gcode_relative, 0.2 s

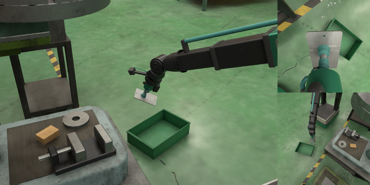R 729 361 403, 38 21 -90, 89 -36 29, 0. Camera -225 797 1042, 79 -34 -51, -40 -92 0

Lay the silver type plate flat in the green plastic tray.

G91 G1 X28.1 Y-27.9 Z-25.9 A0.3 B0.0 C-3.4 S0.0
